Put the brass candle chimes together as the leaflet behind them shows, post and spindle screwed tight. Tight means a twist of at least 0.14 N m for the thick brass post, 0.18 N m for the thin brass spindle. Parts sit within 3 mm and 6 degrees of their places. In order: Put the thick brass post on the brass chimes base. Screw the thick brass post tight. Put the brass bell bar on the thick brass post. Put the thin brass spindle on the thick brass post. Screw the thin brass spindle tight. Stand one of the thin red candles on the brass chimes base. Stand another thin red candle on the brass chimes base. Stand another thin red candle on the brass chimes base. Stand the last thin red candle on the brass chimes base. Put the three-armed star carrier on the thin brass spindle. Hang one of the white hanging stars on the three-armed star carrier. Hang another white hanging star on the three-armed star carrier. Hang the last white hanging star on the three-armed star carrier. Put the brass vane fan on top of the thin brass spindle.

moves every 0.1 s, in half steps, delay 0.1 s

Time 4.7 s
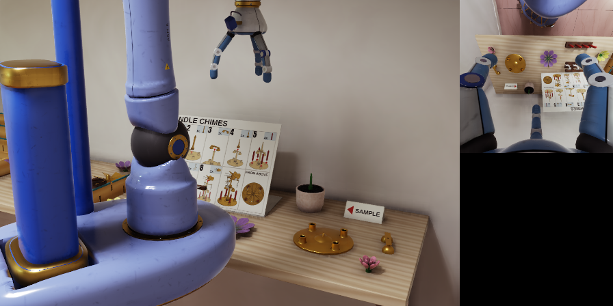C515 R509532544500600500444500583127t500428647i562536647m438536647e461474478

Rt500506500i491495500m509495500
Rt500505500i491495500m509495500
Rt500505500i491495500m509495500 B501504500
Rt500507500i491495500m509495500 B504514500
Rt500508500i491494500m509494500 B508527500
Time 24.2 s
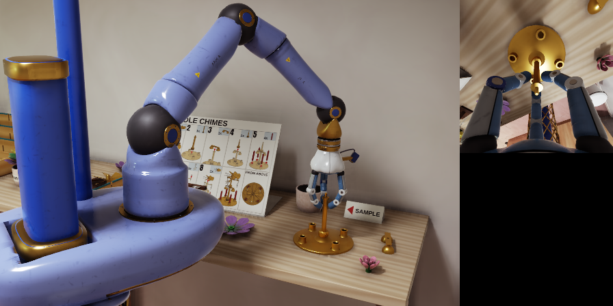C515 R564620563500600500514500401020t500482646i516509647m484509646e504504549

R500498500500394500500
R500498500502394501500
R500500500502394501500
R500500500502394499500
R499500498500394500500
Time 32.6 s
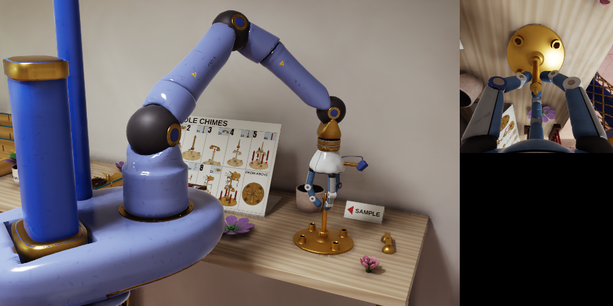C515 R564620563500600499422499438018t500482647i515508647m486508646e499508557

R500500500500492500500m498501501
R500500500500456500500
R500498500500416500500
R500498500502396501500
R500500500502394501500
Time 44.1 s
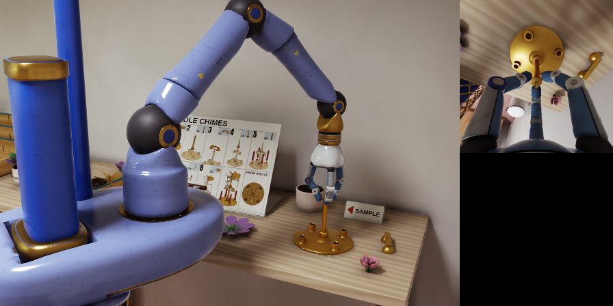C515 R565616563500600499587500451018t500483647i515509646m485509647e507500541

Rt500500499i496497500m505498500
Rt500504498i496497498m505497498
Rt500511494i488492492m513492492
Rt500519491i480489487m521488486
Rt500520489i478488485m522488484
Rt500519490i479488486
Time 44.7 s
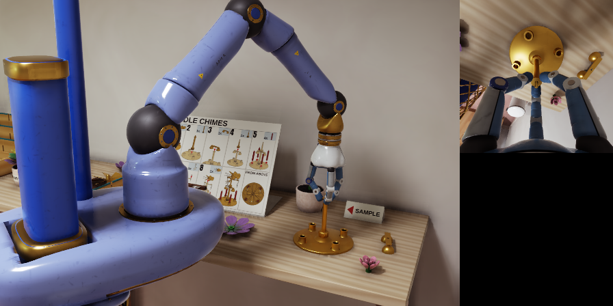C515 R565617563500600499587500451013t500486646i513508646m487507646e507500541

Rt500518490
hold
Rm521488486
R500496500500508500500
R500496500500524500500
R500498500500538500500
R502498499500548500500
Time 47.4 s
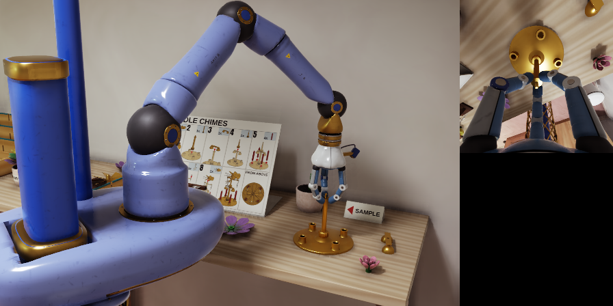C515 R565617563500600499493499400012t500486646i514505646m489509646e502503550

R500500500500498500500i475495486m516481486
hold
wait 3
Rt500511495i486495493m510488493
Rt500502499i497499499m502498499
Rt500499500i501500500m499500500
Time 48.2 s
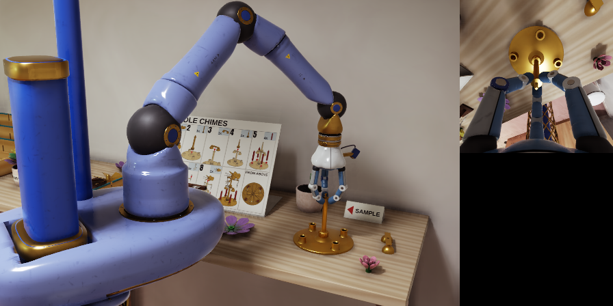C515 R565617563500600499494499400012t500486646i513505646m489508646e502503550

Rt500499500i501501500m499500500
Rt500498499i501502499m498500499
Rt500498499i501502499m498500499
Rt500492500i506505500m493503500
Rt500488500i510508500m488505500
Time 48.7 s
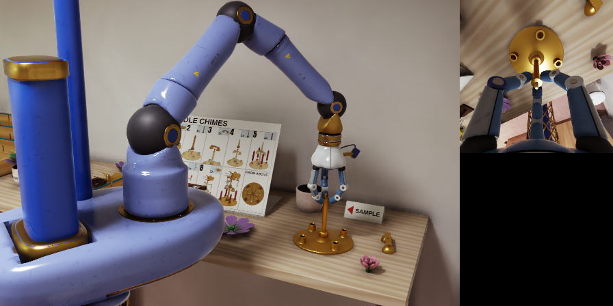C515 R565617563500600499493499400020t500482646i517508645m485510646e502503550

Ri508506501m490504501
Rt500494500i505504501
hold
hold
R500492500
R499474498
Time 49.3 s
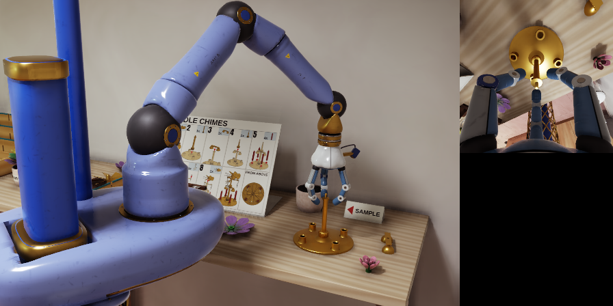C515 R565616563500600499493499400041t500471646i525514646m475514647e502503550

R506462498500494500500
R524464495501478502500
R544478493501460502500
R555500489500450500500
R560518490500444500500
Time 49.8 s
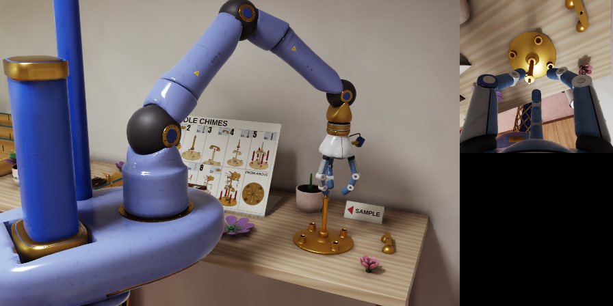C515 R573610561500600499519499402041t500471646i525514647m475514647e506503546

R560526490502442499500
R562528490502440499500
R561528488502440499500
R559528488502442499500
R559528488502442499500
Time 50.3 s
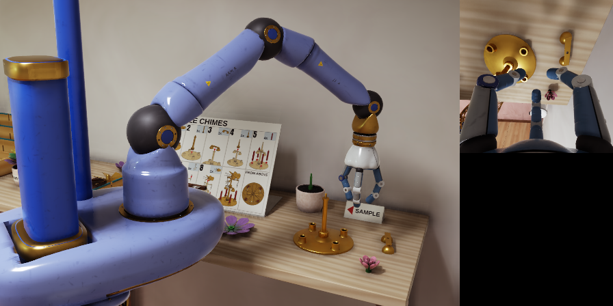C515 R589618558499600499569500427041t500471646i525514647m475514647e520515541

R559528488502442499500
R560530490501442498500
R558534491501446498500
R550538491502458499500
R539538492502474499500
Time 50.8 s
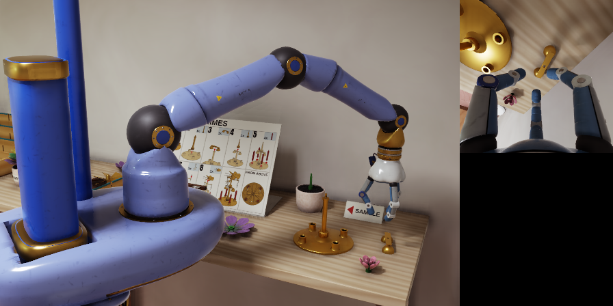C515 R604626556499600500595501469041t500471646i525514647m475514647e533532536

R524530495
R508520500499498498500
R502510501
hold
R500500500
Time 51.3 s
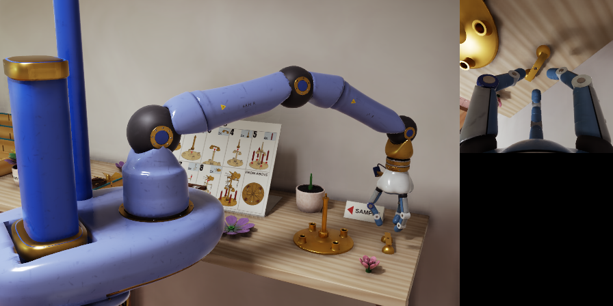C515 R608631555499600499597500474041t500471646i525514647m475514647e535539535

hold
hold
R502514501502500499500
R504528501
R504538501
R502540501
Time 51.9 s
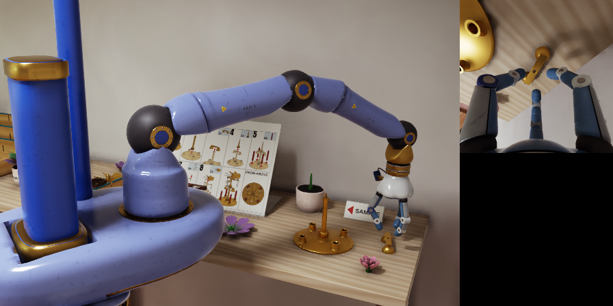C515 R608637555500600500597500474041t500471646i525514647m475514647e536543535

R502534499
R500522500
R500510500
hold
hold
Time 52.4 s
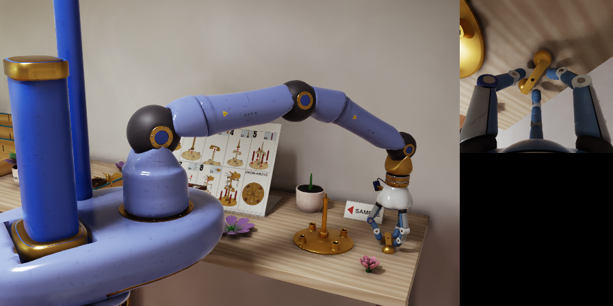C515 R608642555500600500597500474041t500471646i525514647m475514647e537547535

hold
R500500500
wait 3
Rt500504500i496498500m504498500
hold
R498498501t500505500i496498500m504497500
Rt500504500i496498500m504497500
Rt500504500i496498500m504497500
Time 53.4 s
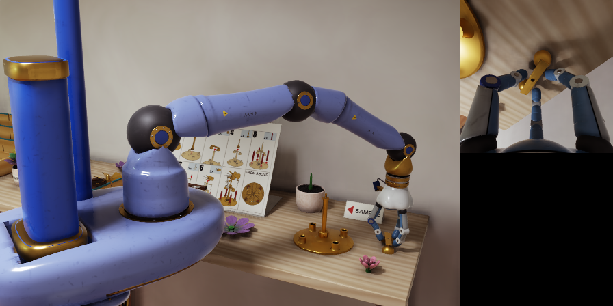C515 R608642555500600500597500474032t500476646i521512647m479512647e537546535

Rt500504500i496498500m505498500
Rt500504500i496497500m505498500
Rt500504500i496497500m505498500
Rt500502500i496497500m505497500
Rt500499500i495497500m501499500
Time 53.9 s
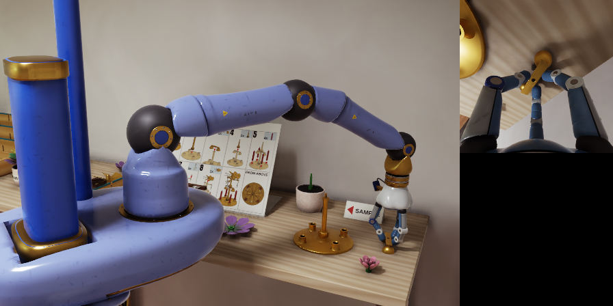C515 R608642555500600500597500474021t500481647i516509647m485509647e537546535

Ri495497500
Rt500501499i498499499m502498499
Rt500506498i496497497m506496497
Rt500509497i495496496m509494496
Rm507495497
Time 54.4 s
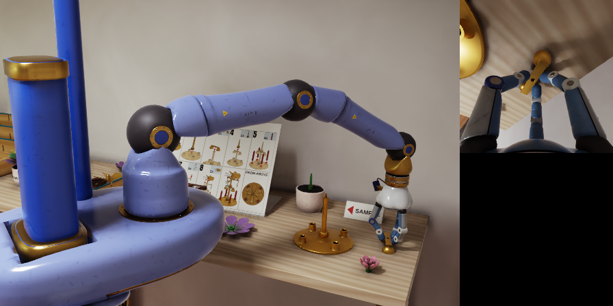C515 R608642555500600500597500474016t500480647i512508646m488508646e537546535

Rm504495498
Rt500506497i495496497m504495497
hold
Rt500506498i496496498
hold
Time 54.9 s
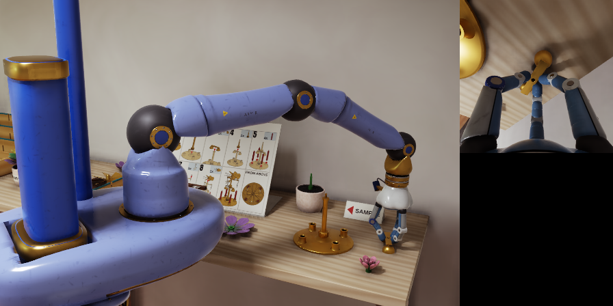C515 R608642555500600500597500474013t500480646i509507645m491507645e537546535

hold
hold
Rt500507497i499496498m502496498
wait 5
R499480498
R496458499502498499500i499495499m502495498
R486436502502476499500
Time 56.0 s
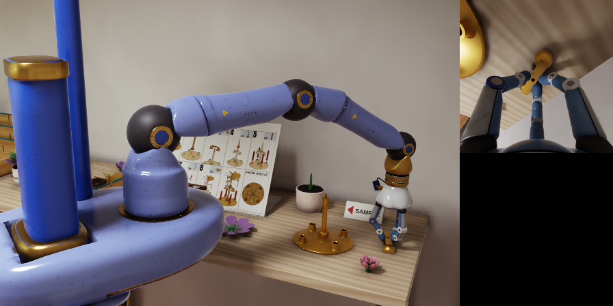C515 R608639555500600500597500474013t500481647i510507645m491507645e536542534

R476426505500452500500
R467424508498442501500
R457428509498440501500
R449430509501438502500
R444434509501438502500
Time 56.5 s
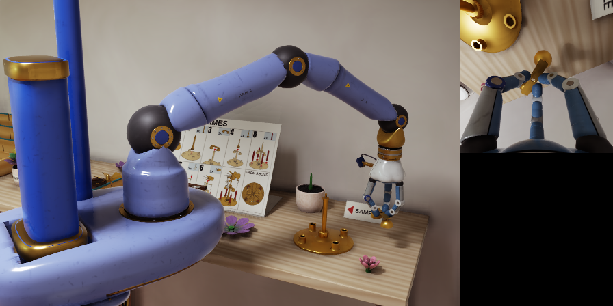C515 R600620557501600501598499519013t500480647i510507645m491507645e528520533

R440440510499438502500i499496499m501494499
R437444513499438502500
R433452512501438502500
R426458512500438500500
R423470515498438501500
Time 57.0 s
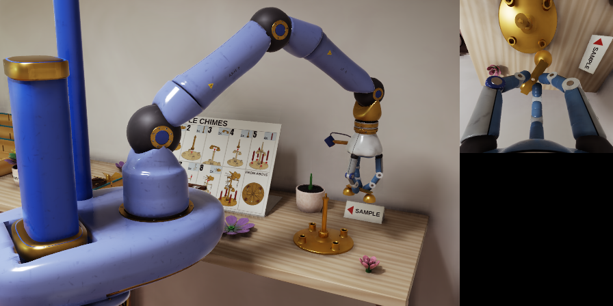C515 R583606560500600501571499570013t500480647i510507645m490507646e516501529

R421486516499440502500
R431512513499450502500
R447532510499464502500
R469536507501480502500
R488526502
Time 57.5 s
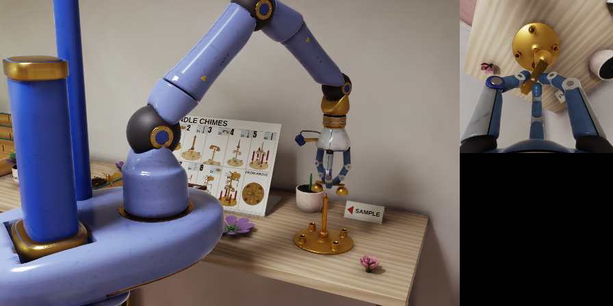C515 R565607564500600500534500594013t500480647i510507645m490507646e511496528

R498514499
R500506500
R500502500
hold
hold
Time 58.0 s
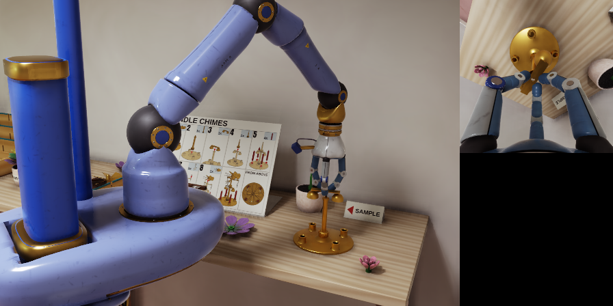C515 R565610564500600501533499594013t500480647i510507645m490507646e511497528

hold
R501500502498500501500
R503502503494500502500
R503506503490500501500t500508497i500496500
R501506504490500501500
R501508502492500500500
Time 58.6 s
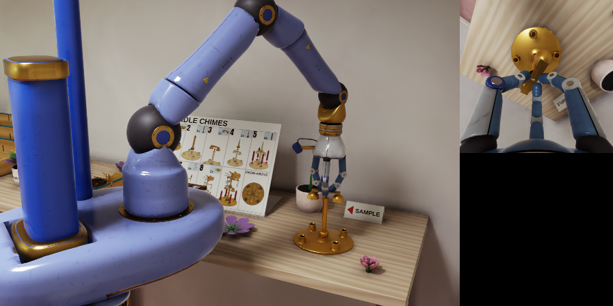C515 R565611564499600495533505594013t500480647i511507646m490507646e512499531

R500508500
R500510500
R500510500
R500508500
R500506500
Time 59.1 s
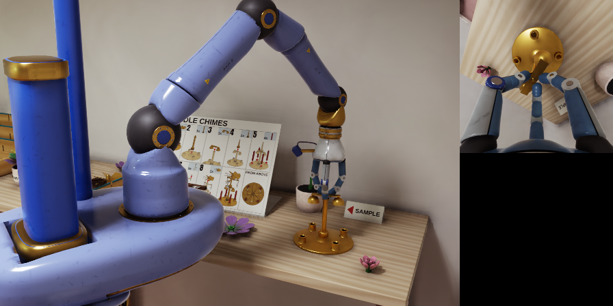C515 R565614564499600493533507594013t500480647i511507646m490507646e513500533

hold
R500502500
R500502500
R500504500
hold
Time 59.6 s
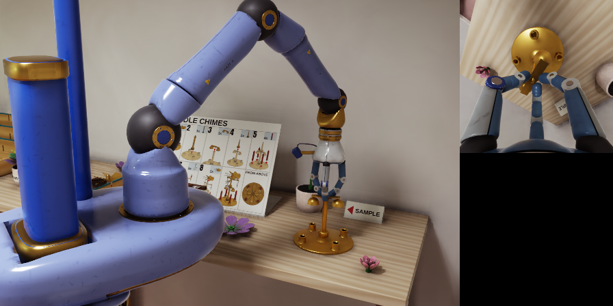C515 R565615564499600493533507594013t500480647i511507646m490507646e514501533

hold
R500502500t500506498i499497499m501496499
R500504500t500502499i500499499m500499499
Rt500499500i501500500m499500500
R500504500t500498500i502501500m499501500
Rt500498500i502501500m498501500
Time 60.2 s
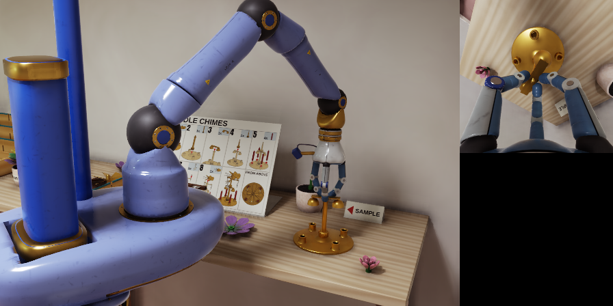C515 R565615564499600493533507594016t500478647i511508646m490508646e514501533

R498500501t500498500i503501500m497501500
R494482502500498500500t500495499i507503500m492503500
R485464505502496499500t500489500i512506501m487506501
R452464515502492499500t500493500i511506501m488506501
R420478526502486501500t500498500
